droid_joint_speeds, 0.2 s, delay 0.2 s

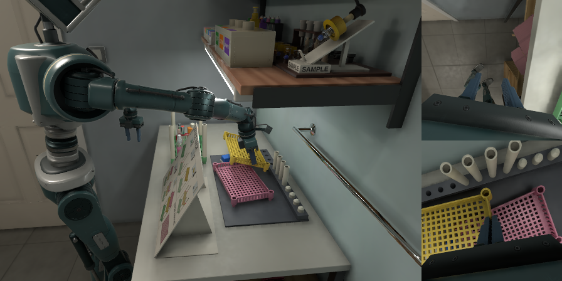R joints 80 31 -108 54 82 -59 -118, 627 -313 105, 21 -15 -97, -53 -85 1, 3. L joints 32 62 -64 117 -125 78 98, 331 270 62, 0 0 -100, 70 -71 0, 46. Torso joints 502. Base. Camera -89 -990 670, 53 73 -44, 81 -59 0

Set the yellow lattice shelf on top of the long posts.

[0.05, -0.70, -0.03, -0.43, -0.26, -0.38, 0.89, 1.00, 0.00, 0.00, 0.00, 0.00, 0.00, 0.00, 0.00, 0.58, 0.000, 0.000, 0.000, 0.00]
